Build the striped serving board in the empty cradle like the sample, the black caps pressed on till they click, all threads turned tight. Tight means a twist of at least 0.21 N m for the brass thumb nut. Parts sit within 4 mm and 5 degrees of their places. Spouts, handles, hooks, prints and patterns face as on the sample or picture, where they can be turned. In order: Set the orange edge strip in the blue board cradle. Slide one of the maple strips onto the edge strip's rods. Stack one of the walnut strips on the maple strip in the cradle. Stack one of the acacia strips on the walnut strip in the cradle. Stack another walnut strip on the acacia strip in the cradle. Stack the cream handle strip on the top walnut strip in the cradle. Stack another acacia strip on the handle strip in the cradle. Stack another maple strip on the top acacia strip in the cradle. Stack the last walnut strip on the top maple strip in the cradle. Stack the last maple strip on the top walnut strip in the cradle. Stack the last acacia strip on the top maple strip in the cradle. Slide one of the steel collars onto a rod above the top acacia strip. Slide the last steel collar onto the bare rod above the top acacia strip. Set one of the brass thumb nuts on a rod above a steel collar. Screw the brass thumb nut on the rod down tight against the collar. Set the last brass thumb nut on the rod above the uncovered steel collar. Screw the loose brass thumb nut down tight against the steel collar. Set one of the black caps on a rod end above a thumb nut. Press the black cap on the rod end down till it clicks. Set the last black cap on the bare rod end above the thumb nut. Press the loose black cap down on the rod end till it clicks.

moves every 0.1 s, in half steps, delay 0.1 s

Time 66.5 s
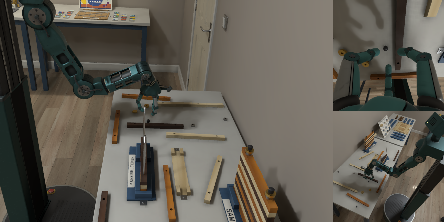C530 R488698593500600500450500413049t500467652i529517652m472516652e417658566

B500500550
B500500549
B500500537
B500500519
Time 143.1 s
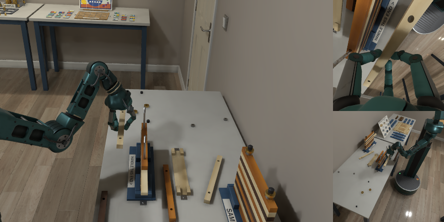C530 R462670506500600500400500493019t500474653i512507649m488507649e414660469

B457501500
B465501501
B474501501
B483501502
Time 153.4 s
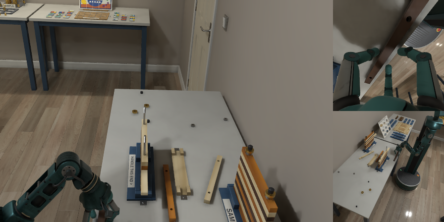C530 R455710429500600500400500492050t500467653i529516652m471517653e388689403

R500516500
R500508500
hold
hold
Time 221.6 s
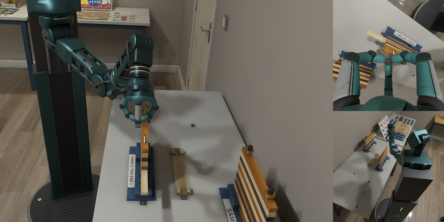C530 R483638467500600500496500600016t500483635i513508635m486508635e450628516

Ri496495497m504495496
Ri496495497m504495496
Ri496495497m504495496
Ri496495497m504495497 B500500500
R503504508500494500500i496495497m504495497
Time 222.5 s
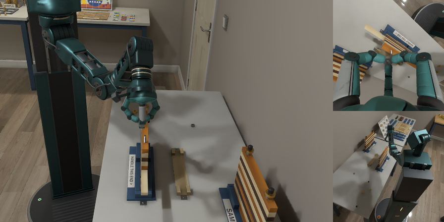C530 R486642472500600500480500598016t500483635i513508635m486508635e450634519

R515538529500474500500i497495497m504495497
R508536517502484500500i497495497m504495497
R503530506i497495497m504495497
R500516500i497495497m504495496
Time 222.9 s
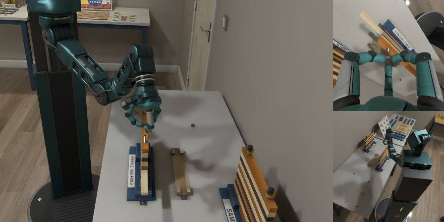C530 R488649476500600500467500594016t500483635i513508635m486508635e450640522

Ri497495497m504495496
R500500500i497495497m504495496
Ri497495497m504495497
Ri497495497m504495497
R500504500i497495497m504495497
R500508500i497495497m504495496
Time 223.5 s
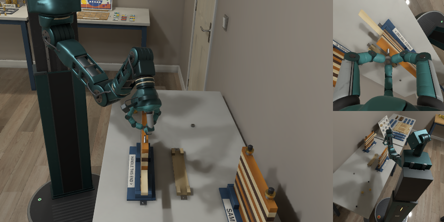C530 R488651476500600500467500594016t500483635i513508635m486508635e449642522

R500510500i497495497m504495496
R500510500i497495497m504495496
R498512500i497495497m503495497
R498512500t500504498i497495497m503495497
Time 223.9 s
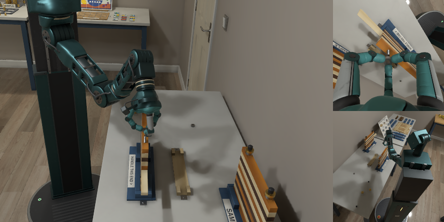C530 R488653476500600500467500594016t500483635i513508635m486508635e449643523

R500510500i497495497m503495497
R500510500498500500500i497495497m503495496
R500510500i497495497m504495496
R500510500i497495497m504495497
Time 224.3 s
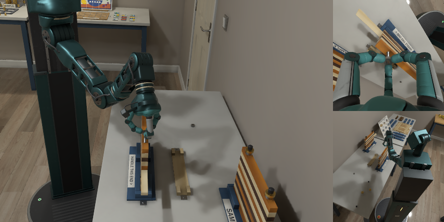C530 R488655476500600500467500594016t500483635i513508635m486508635e448645523

R500510500i497495497m504495497
R500510500i497495497m504495497
R500510500i497495497m504495497
R500512500i497495497m504495496
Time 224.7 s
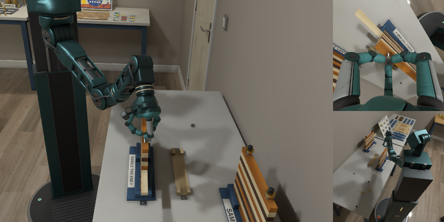C530 R488658476500600499467500594016t500483635i513508635m486508635e447646524

R500510500i497495497m504495496
R500510500i497495497m504495496
R500510500i497495497m504495497
R500510500i497495497m504495497
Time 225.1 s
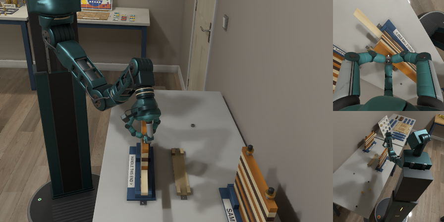C530 R488660476500600499467500594016t500483635i513508635m486508635e447648525

R500510500i497495497m504495497
R500510500i497495497m504495496
R500510500i497495497m504495496
R500510500i497495497m504495496
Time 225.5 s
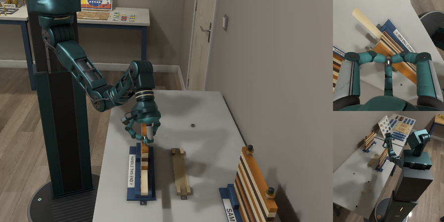C530 R488662476500600500467500594016t500483635i513508635m486508635e446649525

R500510500i497495497m504495497
R498508500i497495497m504495497
Ri497495497m504495497
Ri497495497m503495497
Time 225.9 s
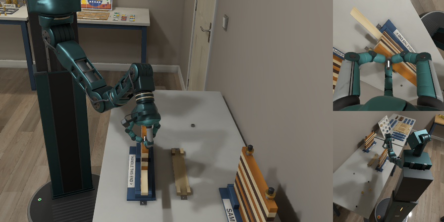C530 R488664476500600499467501594016t500483635i514508635m486508635e446651526

R500504500i497495497m503495497
Ri497495497m503495497
Rt500502499i498497498m502497498
Rt500501500i500499500m500499500
R500502500t500499500i501500500m499500500
Rt500498500i501501500m499501500
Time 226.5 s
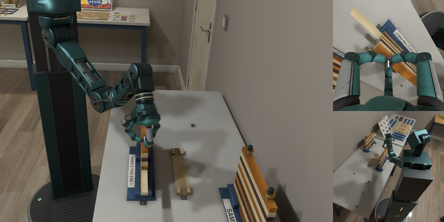C530 R488664476500600499467501594016t500483635i514508635m486508635e446651526

Rt500497500i502501500m498501500
Rt500497500i502501500m497502500
Rt500492501i506504500m493504501
Rt500492502i506503501m492505502
Rt500492502m492504502
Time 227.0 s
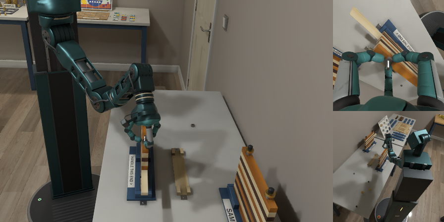C530 R488664476500600499467500594024t500479635i517510635m483510634e446651526

Rm494503502
R500496500t500496502
R500480500m497502502
R502462500t500494501
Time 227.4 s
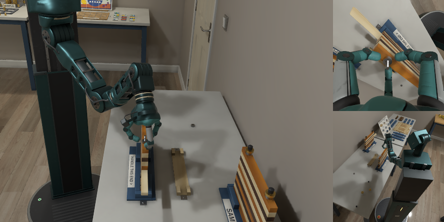C530 R488664476500600500467500594037t500472636i521512636m476514636e446650526

R502448500t500502500m502499500
R505450510500498500500t500508497i495497497m506496496
R511464525500494500500t500516493i487492492m515492491
R521484544500490500500t500499500i501501501m501499500
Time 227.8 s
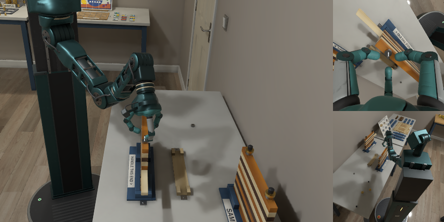C530 R488654477500600500467500594036t500472637i521512636m477513636e449644524

R533502567500484500500t500497502
R543516584500480500500
R546526598502478500500
R547534604502478500500
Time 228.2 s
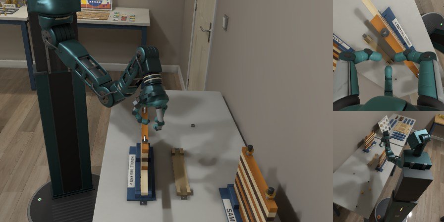C530 R495654490500600499456501590032t500474636i520512636m479512636e453647531

R549538606500478500500
R549540604500476500500
R549542604502476500500
R547542602502478500500
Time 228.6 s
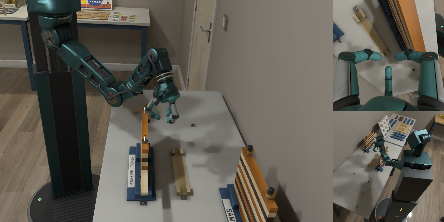C530 R508663516500600499439500579034t500474636i522512637m478513636e456655549

R547542602500478500500
R547542602500476500500
R547544604502476500500
R549546602502478500500
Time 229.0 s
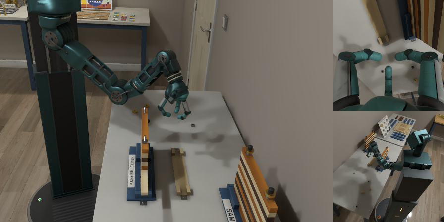C530 R518673539499600499426500567034t500474636i522512637m478513636e457659562

R547546602500478498500
R546546600500478498500
R546548600502476500500
R546548600502476500500
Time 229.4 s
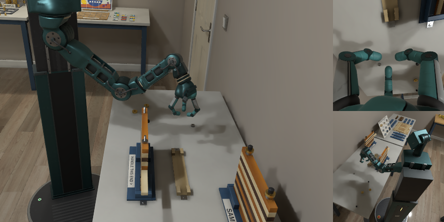C530 R528682558500600499417500555034t500474636i522512637m478513636e458660571

R546550598500478498500
R544552594500480498500
R539552585502482498500
R531552567502484498500
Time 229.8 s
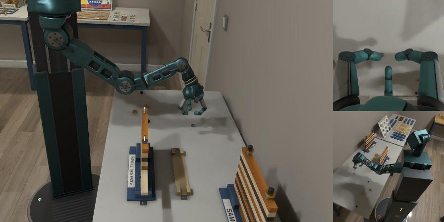C530 R539695583499600499408499538034t500474636i522512637m478513636e461655583

R523552544500490498500
R512548523500496498500
R505536508502498498500
R500522500
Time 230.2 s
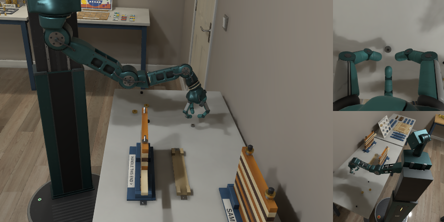C530 R543705591499600499405499532034t500474636i522512637m478513636e462653586

R500510498
R500502498
hold
hold
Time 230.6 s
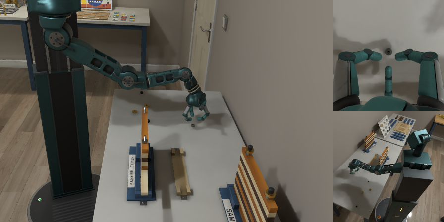C530 R543708591500600500405500532034t500474636i522512637m478513636e461653586

R500516500
R500534500
R500540500
R500536500
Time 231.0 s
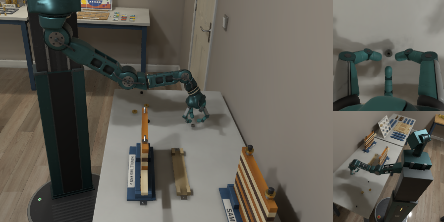C530 R543711591500600500405500532034t500474636i522512637m478513636e461654586

R500530500
R500522498
R500512500
hold
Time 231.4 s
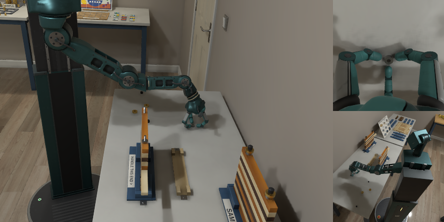C530 R543718591500600500405500532034t500474636i522512637m478513636e462653586

R498502500
hold
hold
Rt500504500i498499500m502499500
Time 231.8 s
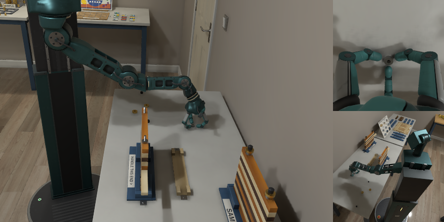C530 R543718591500600500405500532034t500474636i521512636m478513636e462653586

Rt500506500i496498500m504498500
hold
Rt500504500i496498500m504498500
Ri496498500m504498500
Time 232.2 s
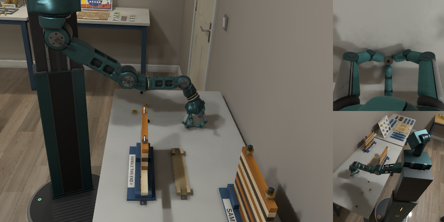C530 R543718591500600500405500532025t500480636i518510636m481511636e462653586

Rt500503500i496498500m504498500
Rt500503500i496498500m504498500
Rt500503500i496498500m504498500
Rt500499500i499500500m501500500
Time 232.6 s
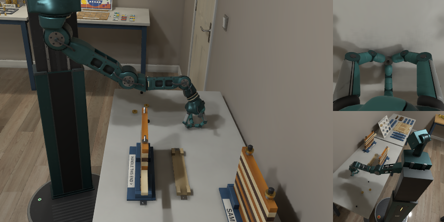C530 R543718591500600500405500532017t500483636i514508637m485508637e462653586

Rt500501499i497498498m503498498
Rt500503497i495497496m505497496
Rt500504497i494496496m506497496
R500498500t500505497m506496496
R500484500t500505498
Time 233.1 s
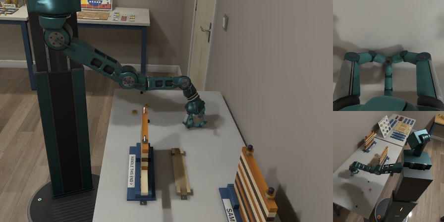C530 R543719591500600500405500532016t500483635i513508635m486508635e462653586

R500466498
R497450490500502500500
R490444479500504500500
R476452458500508500500
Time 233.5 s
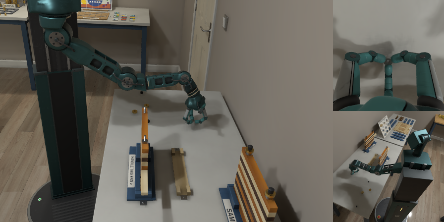C530 R543710590500600500406500533016t500483636i514508635m486508635e461655586

R459462436500514500500
R447470415500518500500
R442476399500520502500
R439480398500520502500
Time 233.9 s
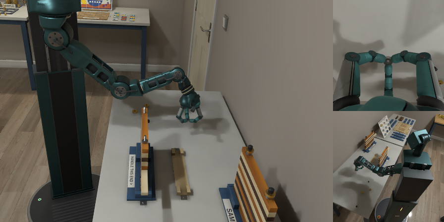C530 R533702575501600500410501543016t500483636i514508635m486508635e455663580

R444484407498520502500
R454488422498518502500
R464490439500514500500
R475494456500508500500
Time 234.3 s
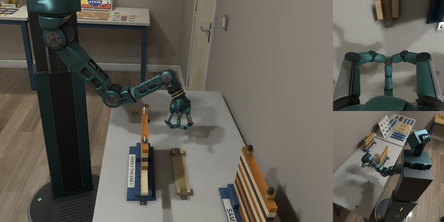C530 R521699556501600500417500556015t500483636i514508635m486508635e448670571

R483496472498504502500
R493498487498502502500
hold
hold
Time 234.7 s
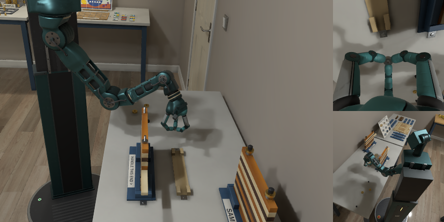C530 R518698551500600500419500558015t500483636i514508635m486508635e446671568

R500500500
hold
R500494500
R500484500e500484500
R500472500e498470500
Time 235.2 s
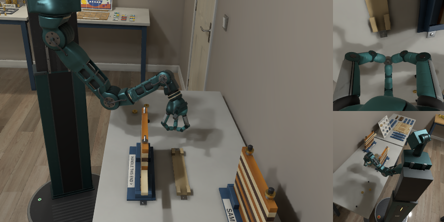C530 R518697551500600500419500558015t500483636i514508635m486508635e446670568

R498464500e498462500
R498456500e500460500
R500448500e504456500
R500452500e504456500
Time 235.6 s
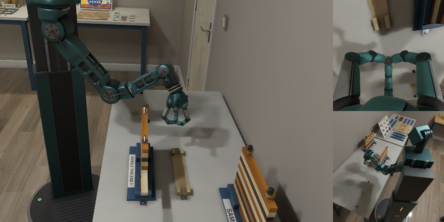C530 R518687551500600500419500558015t500483636i514508635m486508635e446661568

R500456500e502458500
R500462500e500460500
R500460500e500460500
R500460500e500460500
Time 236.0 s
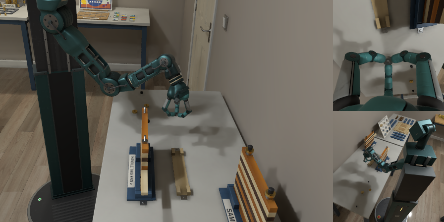C530 R518677551500600500419500558015t500483636i514508635m486508635e446652568

R500460500e500460500
R500460500e500460500
R500460500t500504498i494496497m505496497e500460500
R500462500e500460500
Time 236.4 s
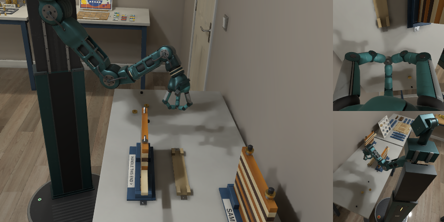C530 R518668551500600500419500558015t500483636i513508636m486508636e447643568

R500462500i495496497m505496497e498460500
R498458500i495496496m506496496e500460500
R500460500i495496496m506495496e500460500
R500460500i495495496m505495496e500460500
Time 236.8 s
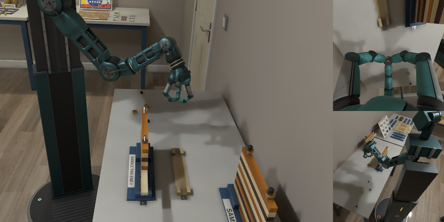C530 R518661551500600500419500558015t500483636i513508636m486508636e446636568

R500460500e500460500
R500460500i495495496m505495496e500460500
R500462500i495495496m505495496e498460500
R500470500i495495496m505495496e496462500
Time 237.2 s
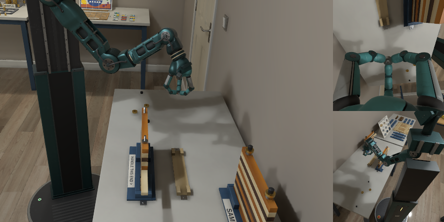C530 R518651551500600500419500558015t500483636i513508636m486508636e446625568

R498480500i495495496m505495496e496472500
Ri495495496m505495496
R500498498i495495496m505495496
Ri495495496m505495496
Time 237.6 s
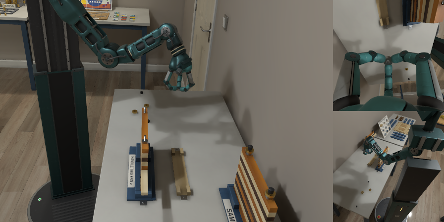C530 R518649551500600500419500558015t500483636i513508636m486508636e446621568

Ri495495496m505495496
Ri495495496m505495496
Ri495495496m505495496
R489494493500504500500i495495496m505495496
R476492484500506500500i495495496m505495496
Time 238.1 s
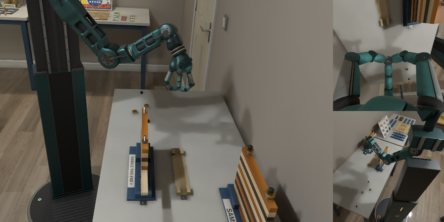C530 R518648550500600500419500558015t500483636i513508636m486508636e446621568

R459488470502510500500i495495496m505495496
R443484458502514500500i495495496m505495496
R428480445500518500500i495495496m505495496
R417476436500522500500i495495496m505495496
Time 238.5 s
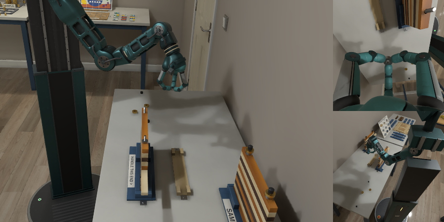C530 R510646544500600501423500564015t500483636i513508636m486508636e442624565

R419480438500522502500i495495496m505495496
R426488445500520502500i495495496m505495496
R439498456500516502500i495495496m505495496
R454508464500512502500i495495496m505495496
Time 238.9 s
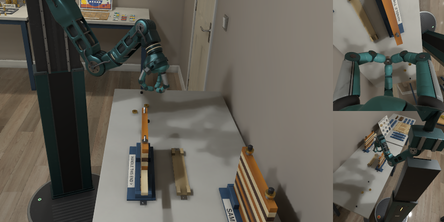C530 R492642532501600501434500576015t500483636i513508636m486508636e434628560

R470524477498508502500i495495496m505495496
R483536488i495495496m505495496
R493536495i495495496m505495496
R498528498i495495496m505495496
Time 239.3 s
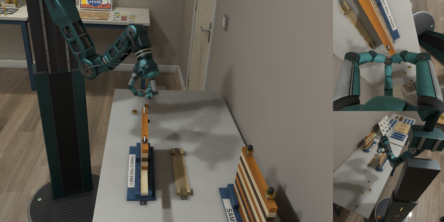C530 R485647526500600500439500580015t500483636i513508636m486508636e428632559

R500516500i495495496m505495496
Ri495495496m505495496
Ri495495496m505495497
Ri495495496m505495497
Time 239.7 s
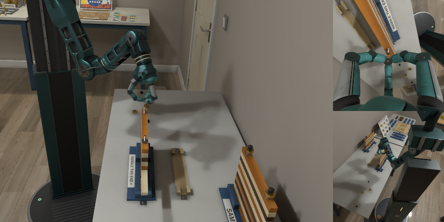C530 R485651526500600500439500579015t500483636i513508636m486508636e425633560

Ri495495496m505495496
R500504500i495495496m505495496
R500508500i495495496m505495496
R500510500i495495496m505495496
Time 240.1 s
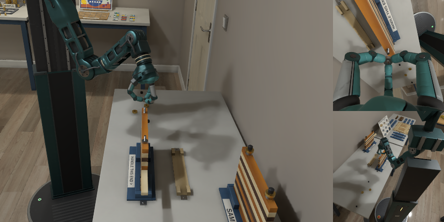C530 R485651526500600500439500579015t500483636i513508636m486508636e425633560

R500510500i495495496m505495496
R500512500i495495496m505495496
R500512500i495495496m505495496
R500510500i495495496m505495496
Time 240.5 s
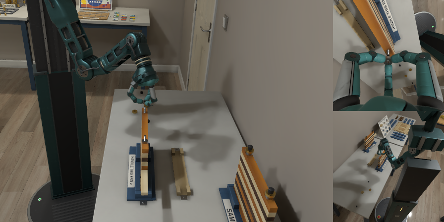C530 R485654526500600500439500580015t500483636i513508636m486508636e424633561

R500510500i495495496m505495496
R500510500i495495496m505495496
R500510500i495495496m505495496
R500510500i495495496m505495496
